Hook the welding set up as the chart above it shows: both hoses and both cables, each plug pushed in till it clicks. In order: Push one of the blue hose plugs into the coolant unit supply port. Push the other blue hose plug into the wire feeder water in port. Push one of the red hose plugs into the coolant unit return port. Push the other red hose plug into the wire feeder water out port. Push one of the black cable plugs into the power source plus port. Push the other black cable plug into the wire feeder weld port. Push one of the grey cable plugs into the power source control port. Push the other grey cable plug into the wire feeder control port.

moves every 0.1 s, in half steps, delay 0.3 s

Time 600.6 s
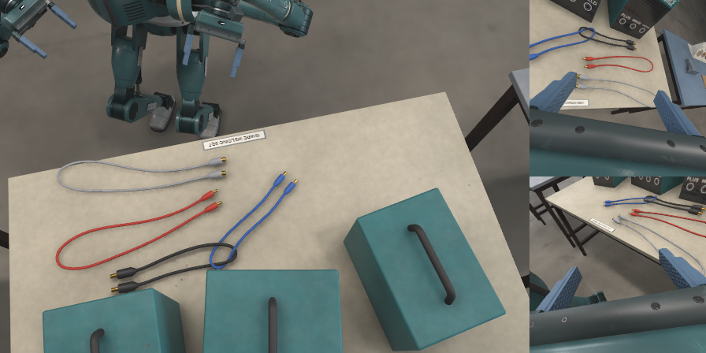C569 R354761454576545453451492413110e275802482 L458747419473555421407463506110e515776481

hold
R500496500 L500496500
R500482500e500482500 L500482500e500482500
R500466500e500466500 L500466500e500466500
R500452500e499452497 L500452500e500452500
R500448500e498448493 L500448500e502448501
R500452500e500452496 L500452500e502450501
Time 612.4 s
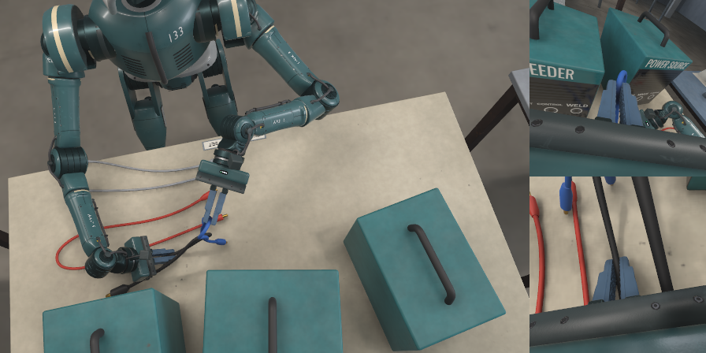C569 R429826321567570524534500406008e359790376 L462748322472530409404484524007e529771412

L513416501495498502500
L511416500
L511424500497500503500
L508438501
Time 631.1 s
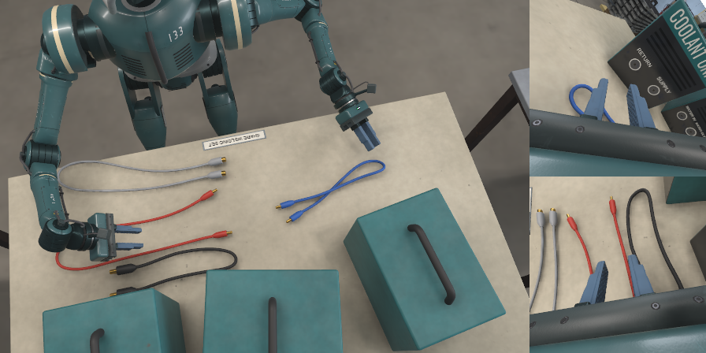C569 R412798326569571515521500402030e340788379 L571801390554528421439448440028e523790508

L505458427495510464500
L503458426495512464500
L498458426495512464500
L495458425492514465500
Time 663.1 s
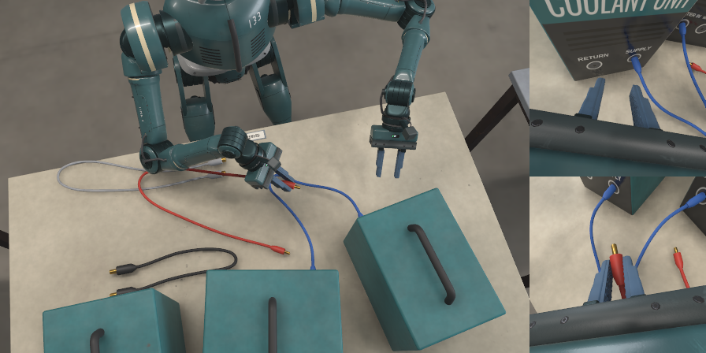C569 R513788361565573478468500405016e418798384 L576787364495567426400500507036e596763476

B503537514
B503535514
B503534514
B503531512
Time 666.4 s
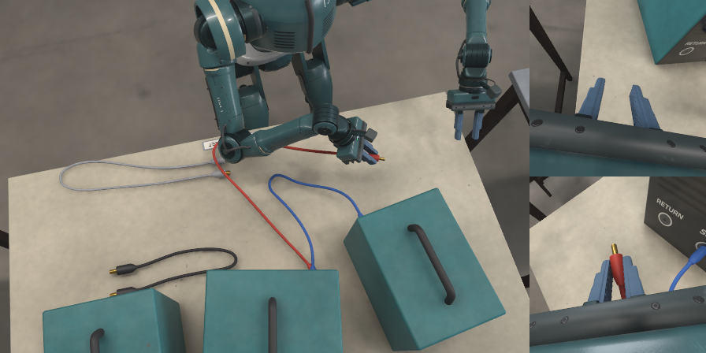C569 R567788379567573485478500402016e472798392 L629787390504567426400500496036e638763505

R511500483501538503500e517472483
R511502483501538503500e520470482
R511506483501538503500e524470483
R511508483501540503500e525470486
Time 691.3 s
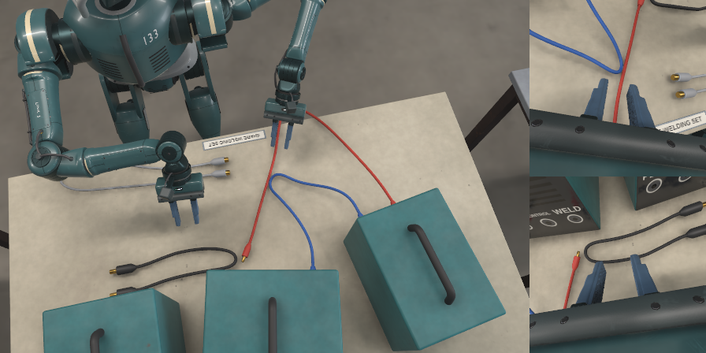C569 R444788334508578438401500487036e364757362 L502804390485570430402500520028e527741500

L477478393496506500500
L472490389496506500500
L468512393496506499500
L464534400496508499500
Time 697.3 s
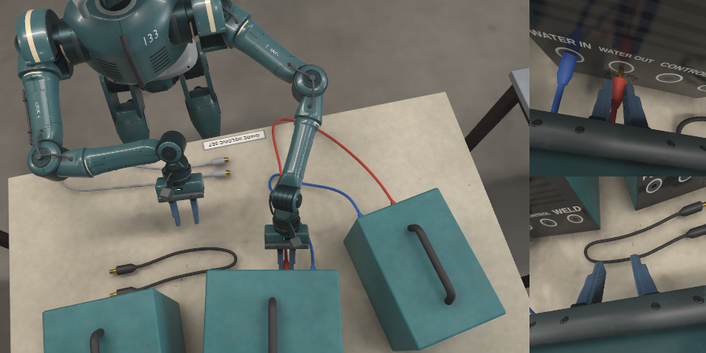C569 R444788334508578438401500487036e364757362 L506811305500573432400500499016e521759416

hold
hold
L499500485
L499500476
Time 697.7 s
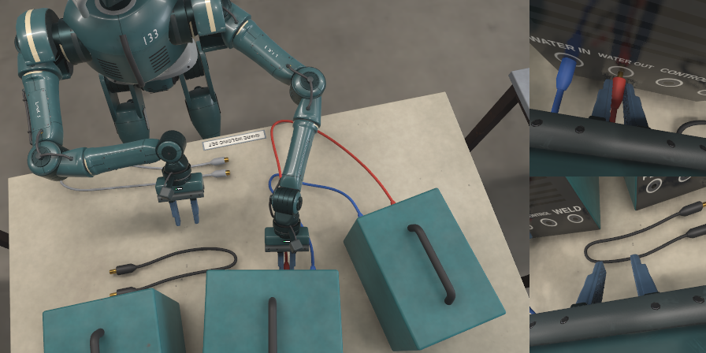C569 R444788334508578438401500487036e364757362 L506810304501573432400500499016e520759414

L500500472
L499500470
L500502472
hold
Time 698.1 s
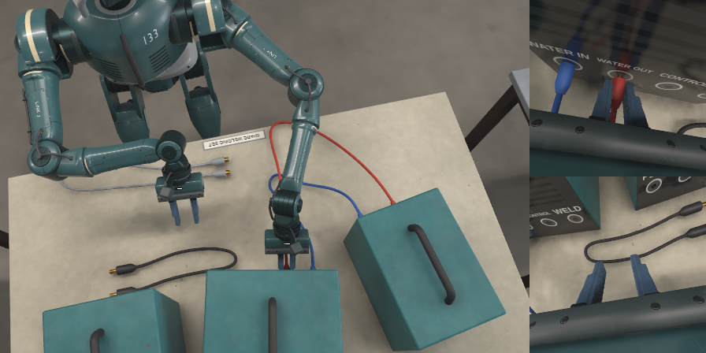C569 R444788335508578438401500487036e364757362 L506810302501574433400500499016e519760413

L499500487
L498500493e503494503
L499500497
L497500501
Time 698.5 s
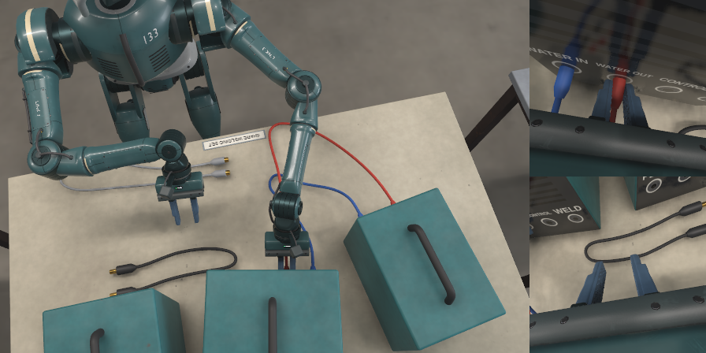C569 R444788335508578438401500487036e364757363 L506810301500574433400500499016e517760412

hold
hold
hold
L497500501500502500515
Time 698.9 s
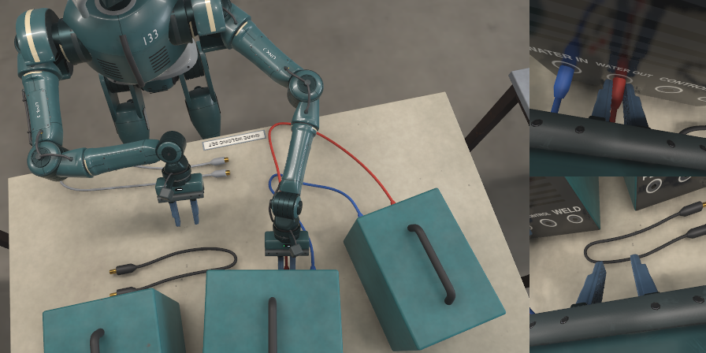C569 R444788334508578438401500487036e364757362 L506810301501573432400500499016e518759412

hold
hold
hold
hold
hold
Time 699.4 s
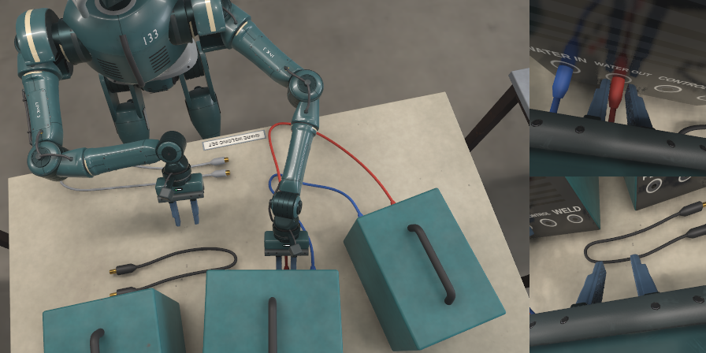C569 R444788334508578438401500487036e364757362 L505810301500573432400500500028e518759412

L502488507
L501466520
L500446532
L499440540
L500440551
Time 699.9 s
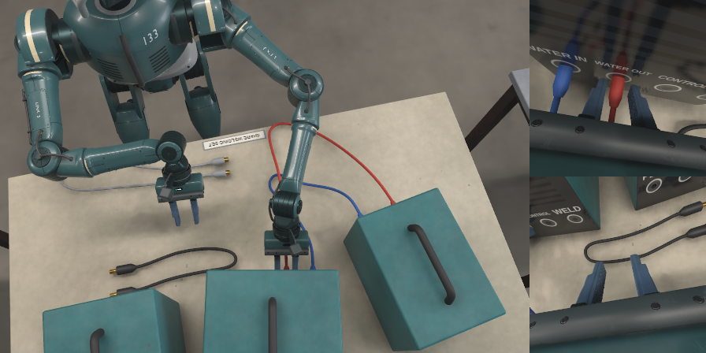C569 R444788334508578438401500487036e364757362 L506810302500573432400500500031e519759413

L500440566
L500444571500498500505
L499454564
L499472542
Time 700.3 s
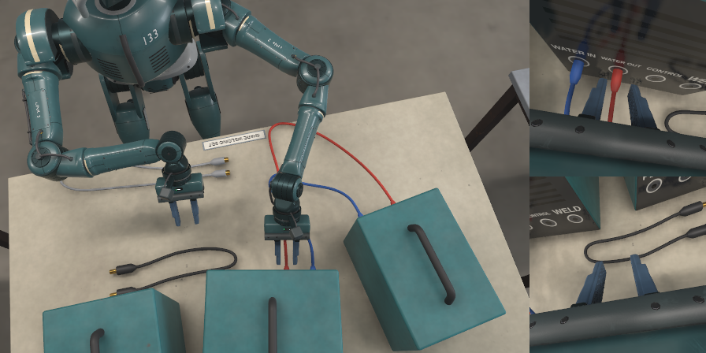C569 R444788334508578438401500487036e364757362 L506798310500573432400500500031e525753421

L498488521
L499498504
hold
hold
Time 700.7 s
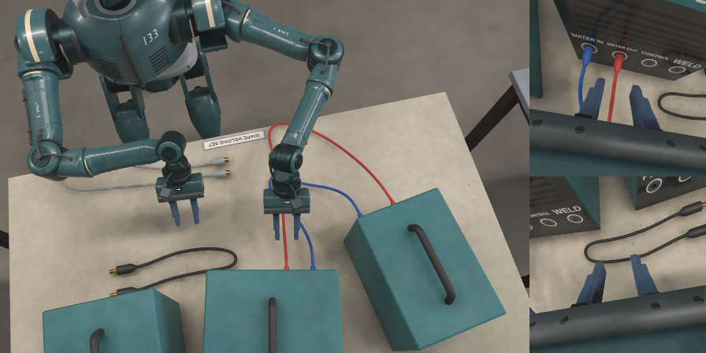C569 R444788334508578438401500487036e364757362 L506788323501573432400500499036e531750432

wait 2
B500501501
B499504503
B498510506
B497516509
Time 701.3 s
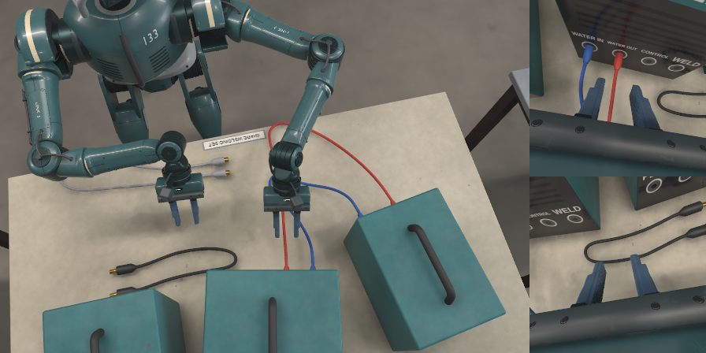C569 R444788334508578438401500487036e364757362 L506788324501573432400500499036e531750432

B496521512
B494525515
B493528518
B493531520
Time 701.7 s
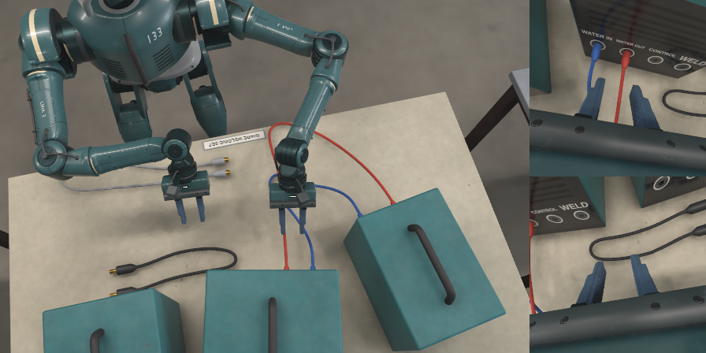C569 R449788336509578438401500486036e369757363 L511788327502573432400500497036e535750435

B493534522
B492537523
B491538524
B491538523
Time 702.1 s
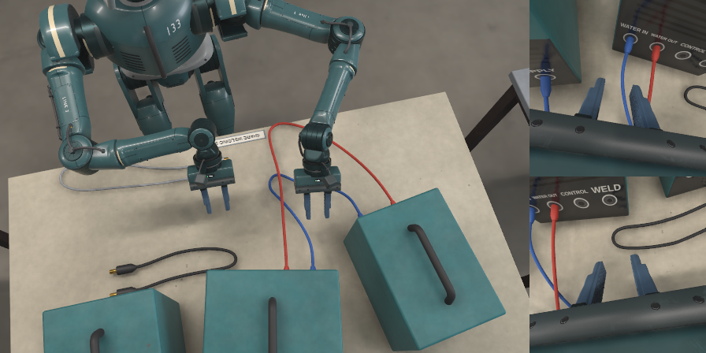C569 R466788344512578439402500481036e385757367 L528788337505573432400500492036e547750447

B492537523
B492536523
B492534522
B493532520
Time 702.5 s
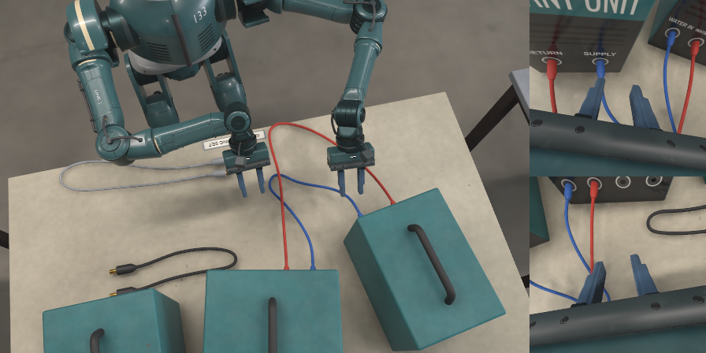C569 R489788356516578440403500474036e406757373 L551788353510573432401500486036e562750464

B494529518
B495525515
B495520512
B496515509
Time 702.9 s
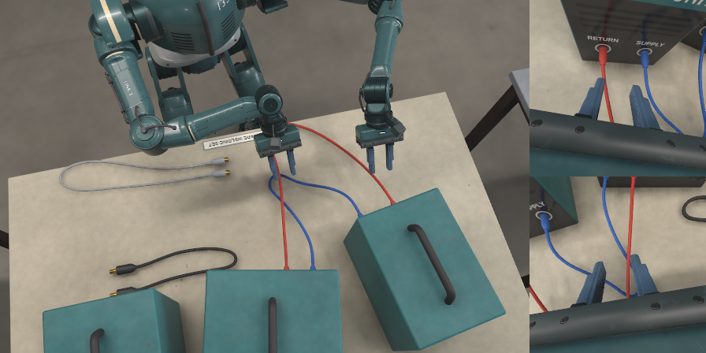C569 R508788368520578441405500468036e425757380 L571788370514573433402500479036e575750481

B498510506
B499505503
hold
hold
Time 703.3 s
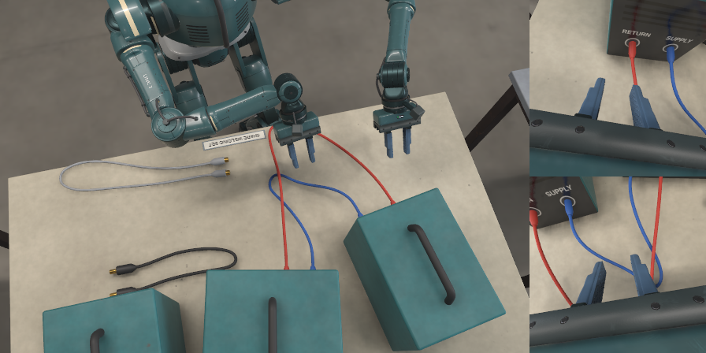C569 R520788376522578441407500465036e436757385 L583788380517573434403500476036e582750491

hold
hold
R473504477500512500500
R443508454498524499500e466490483
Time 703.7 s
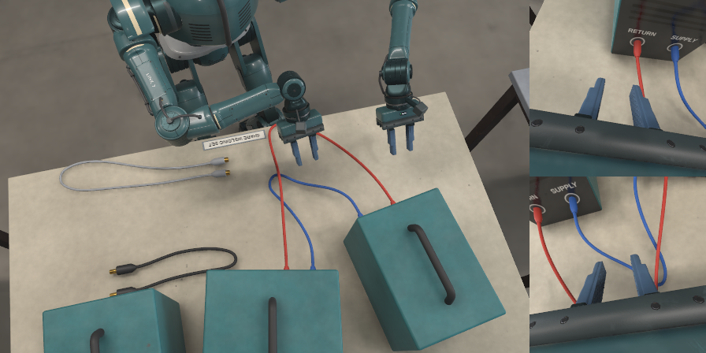C569 R521788377523578442407500464036e438757386 L584788381517573434403500475036e583750493

R420512435496534499500e451482477
R415512431496538499500e446488479
R410512429497540501500e445482481
R408514428497542501500e446482484
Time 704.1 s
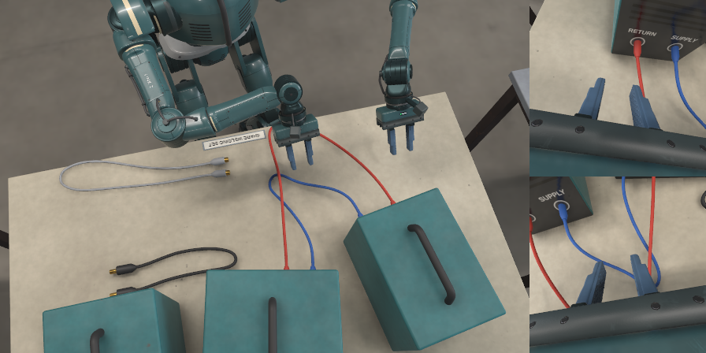C569 R516789372518578440404500472036e434756384 L584788381517573434403500475036e583750493

R408512426497542501500
R408514428497540501500e455494489
R407514430497540501500e452486490
R407512430496540500500e458488492
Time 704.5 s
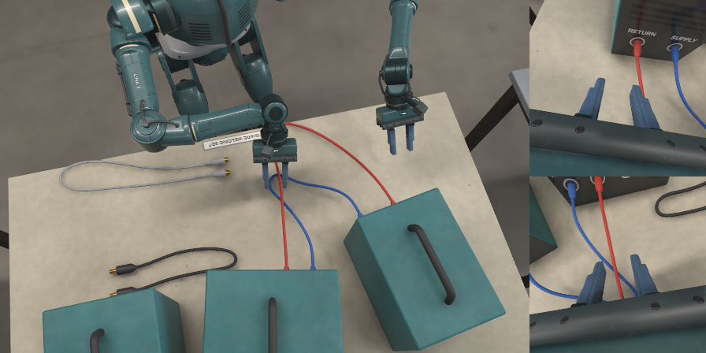C569 R498792358501576435400500500036e423753380 L584788381517573434403500475036e583749493

R409510431495540502500
R410512433497540503500
R408514432497540501500
R409514435497540501500
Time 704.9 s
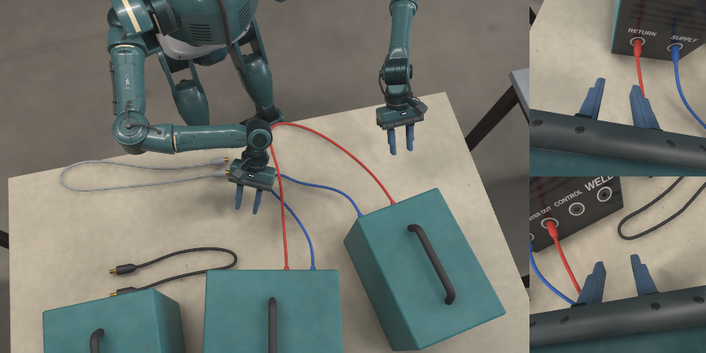C569 R479795342481575436404501529036e413751378 L584788381517573434403500475036e583750493

R408512439497540503500
R408512443497540503500
R405512446497540503500
R407512451499538504500
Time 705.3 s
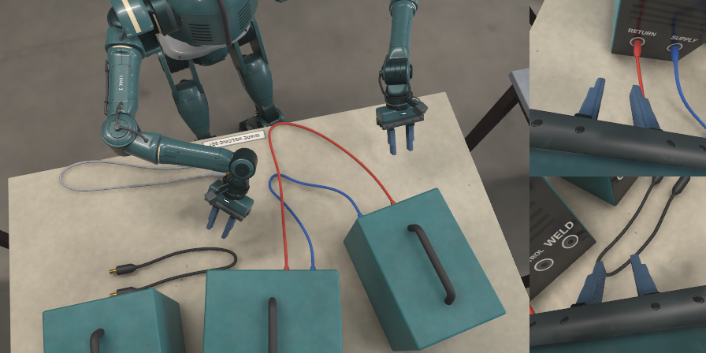C569 R460797328463573443417501555036e406752377 L584788381517573434403500475036e583750493

R405512457499538504500
R404514465497540503500
R406512477497540503500
R403512486499538504500
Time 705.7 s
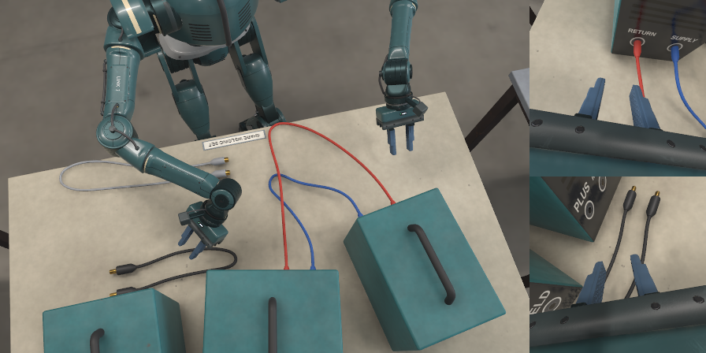C569 R440800317446571455436500577036e403754377 L584788381517573434403500475036e583750493

R402520494499536504500
R403528497499536504500
R424538496499526502500
R449540498500514500500
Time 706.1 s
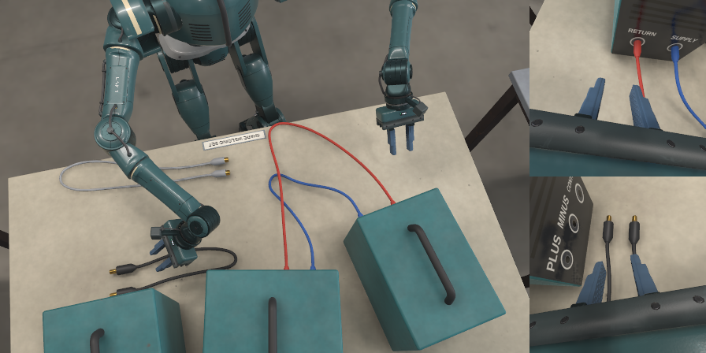C569 R420803311434570472460500592036e401755378 L584788381517573434403500475036e583750493

R475530499
hold
hold
hold
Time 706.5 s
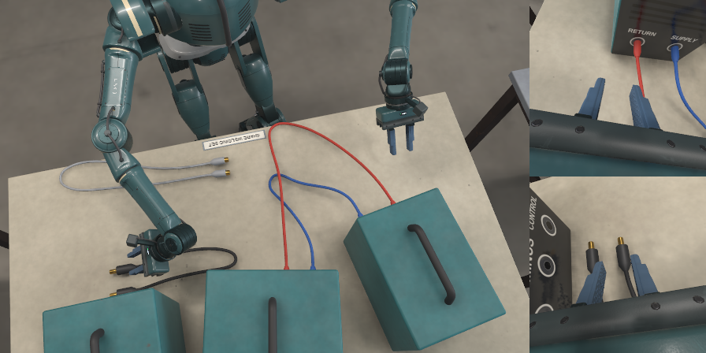C569 R404810310429569485479500598036e398759378 L584788381517573434403500475036e583750493

R485516501499500504500
R470534499
R466544500499500504500
R473540498
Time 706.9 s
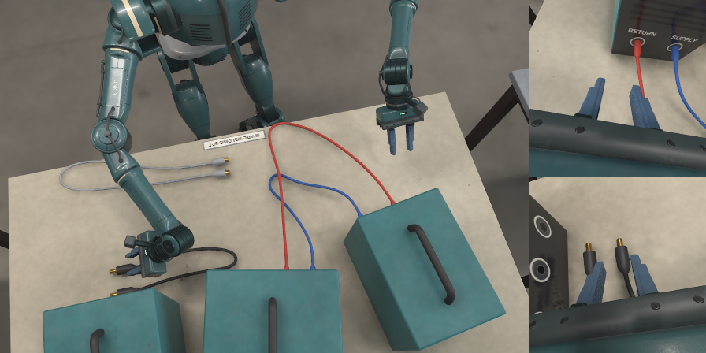C569 R403811310429569485479500598036e398760378 L584788381517573434403500475036e583750493

R484534498499498502500
R488532498
R490530498
R490526498
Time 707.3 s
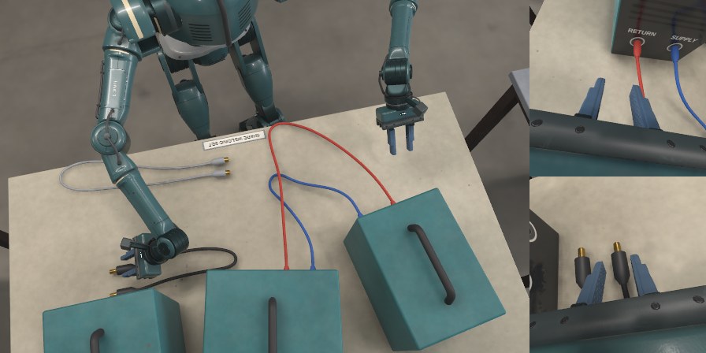C569 R397819310427567484479500598036e396763379 L584788381517573434403500475036e583750493

R494518500
hold
hold
R500498500500500500464
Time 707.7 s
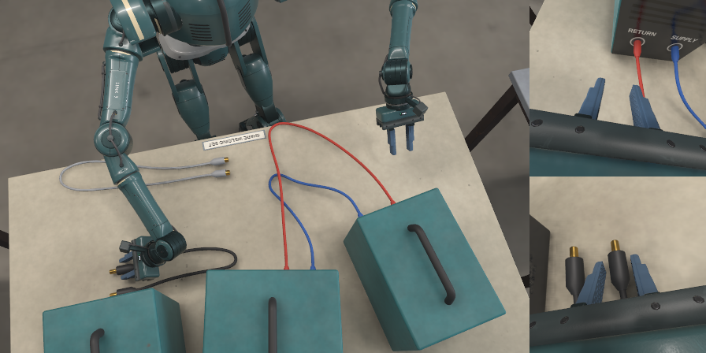C569 R395825309427566484479500598036e397766380 L584788381517573434403500475036e583750493

hold
hold
hold
hold
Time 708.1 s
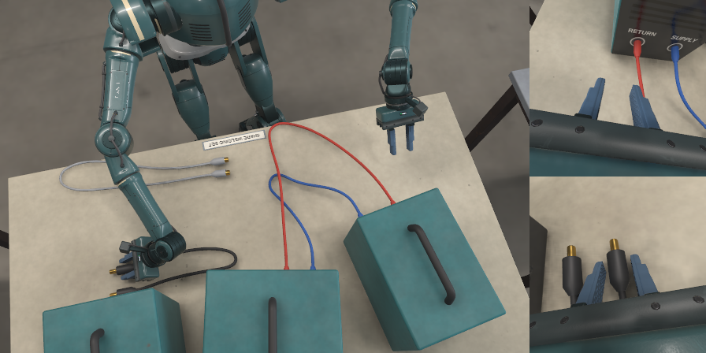C569 R394826310427566484478500598034e397767380 L584788381517573434403500475036e583750493

hold
R510472502
R524446505500496500500
R538432513501486498500
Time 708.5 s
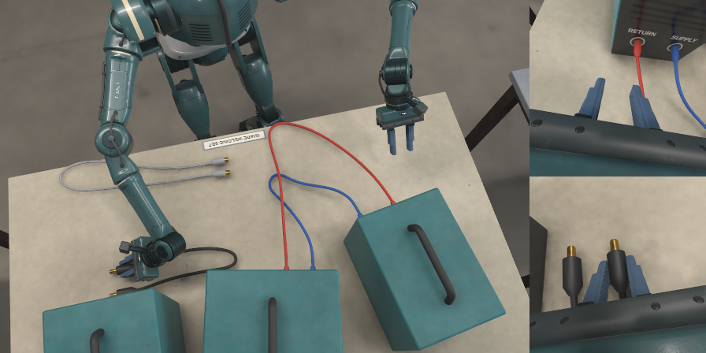C569 R394826309427566484478500598024e397767380 L584788381517573434403500475036e583750493

R548438521501474498500
R555448525501466498500
R556460528501464498500
R556464528503462499500
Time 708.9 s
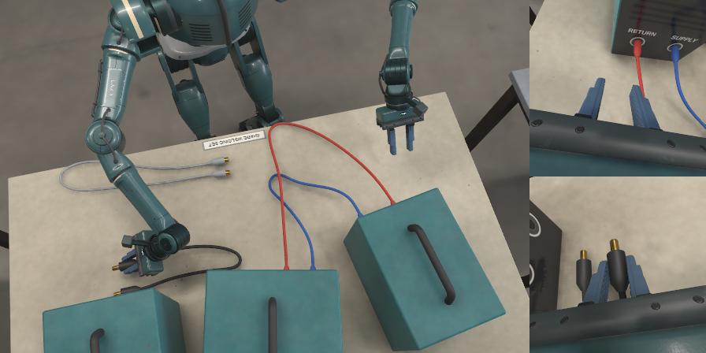C569 R400816311429567478471500596024e393762379 L584788381517573434403500475036e583750493

R556466528503462499500
R556466528503462497500e477476504
R556464528503462497500e482472502
R556464528503462497500e484476502
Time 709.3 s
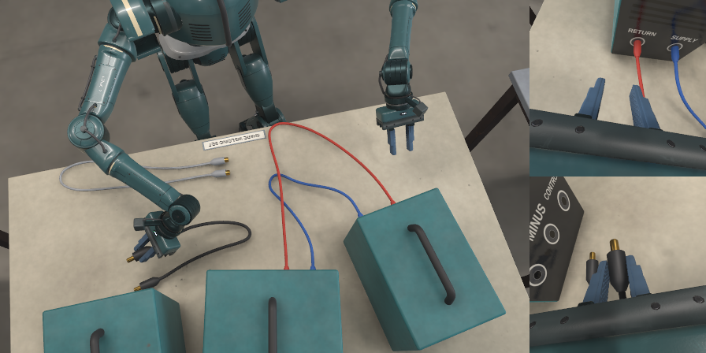C569 R412807317437567461447500585024e384757380 L584788381517573434403500475036e583750493

R558466529503462499500
R556466526501462498500
R556468526501462498500
R554470521503462497500
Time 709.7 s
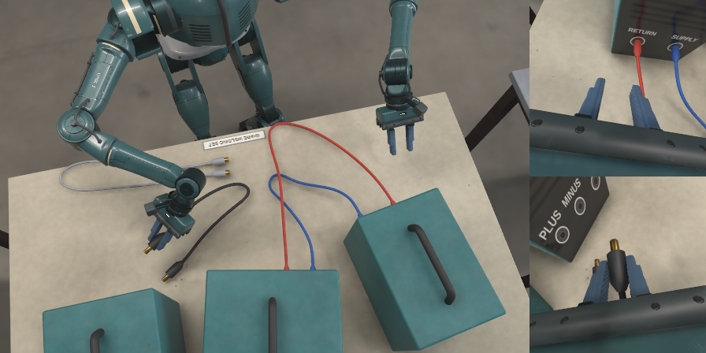C569 R425799324453569444423500564024e380751381 L584788381517573434403500475036e583750493

R550472515503462497500
R542476503503462499500
R533484491503462499500
R517498466503462499500
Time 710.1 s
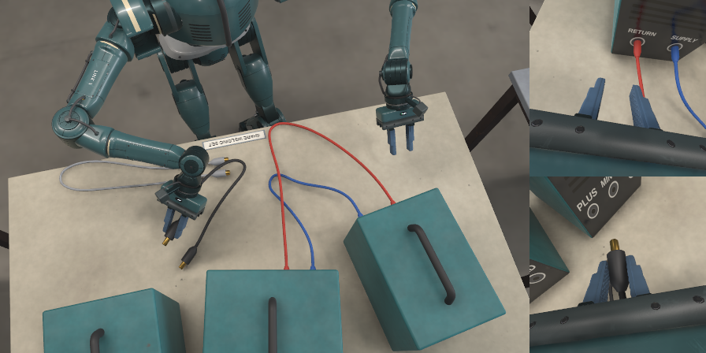C569 R434793328469570435410500544024e378749382 L584788381517573434403500475036e583750493

R500510440502464501500
R476526422500470500500
R459538418500474500500
R439548425500472500500
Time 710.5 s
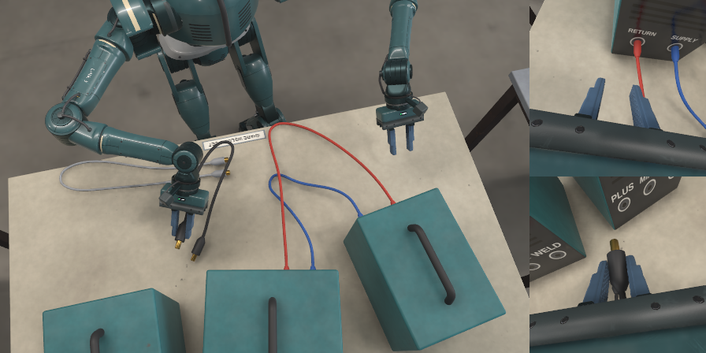C569 R440791322489571430401499514024e373748383 L584788381517573434403500475036e583750493

R428552442500470500500e445510530
R420556463500470500500e441506535
R423556472500472500500e448504534
R450548468501482498500
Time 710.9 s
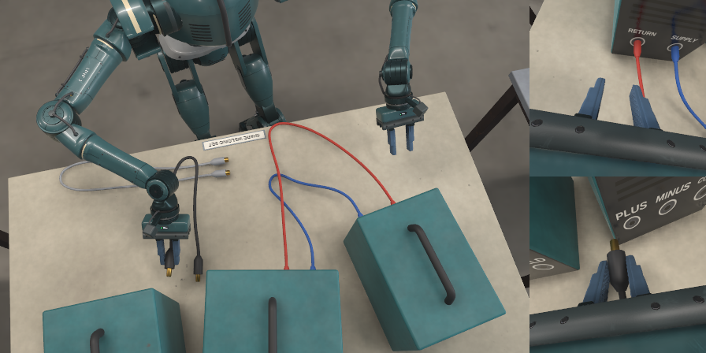C569 R431799308502571430400499497025e368751386 L584788381517573434403500475036e583750493

R479534460500490500500
R496520471
hold
hold
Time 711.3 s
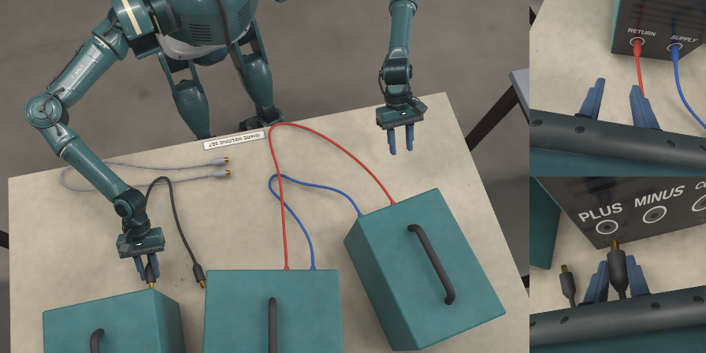C569 R419809301514571431402500480025e359752392 L584788381517573434403500475036e583750493

hold
R510498495501498498500
R521498491501496498500
R520498488501496498500
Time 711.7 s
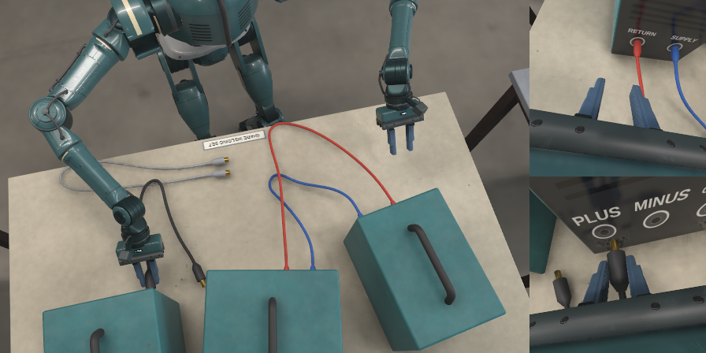C569 R419811298514571431402499479025e361753390 L584788381517573434403500475036e583750493

R509500488
R502500488
R504500491
R502500488
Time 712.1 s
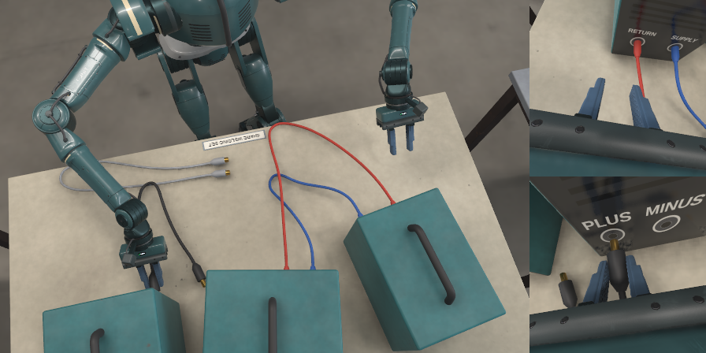C569 R422811296517571431403500477025e364753389 L584788381517573434403500475036e583750493

R503500486
hold
hold
hold
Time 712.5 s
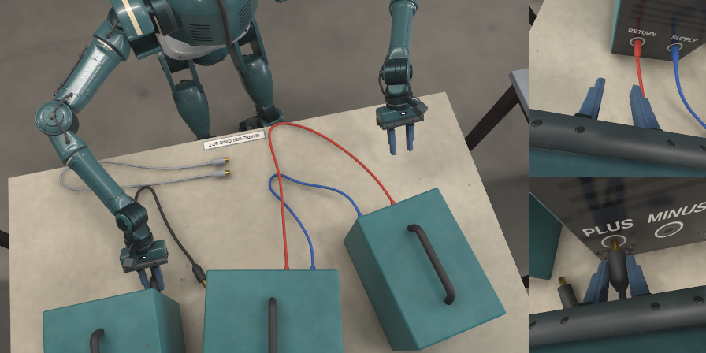C569 R423811294517570431403501476025e365754388 L584788381517573434403500475036e583750493

hold
hold
R501500485
R504500472
